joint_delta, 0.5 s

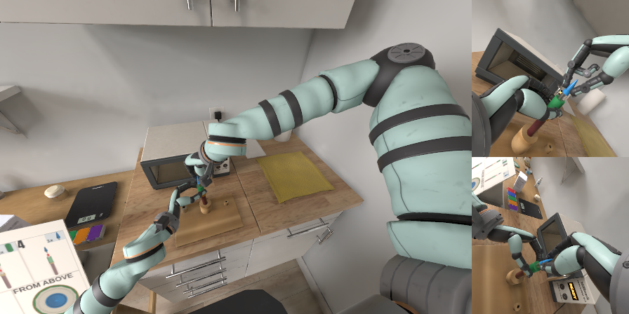R joints 115 54 -102 121 -125 51 -127, 432 -22 322, 3 -1 -100, 77 64 1, 0, tips 13 31 105, 13 49 106, 5 37 55. L joints 21 28 -43 122 -3 -38 140, 436 -23 272, 26 -96 -7, -97 -26 0, 12, tips 12 -26 106, 18 -49 103, 4 -51 102. Torso joints 296. Base. Camera 114 -26 674, 71 -24 -66, -30 -95 2

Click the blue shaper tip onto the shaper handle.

R500500500500501500500581t500459499i506541499m500547550 L500500500500500500500488t501480494i499510496m500510495
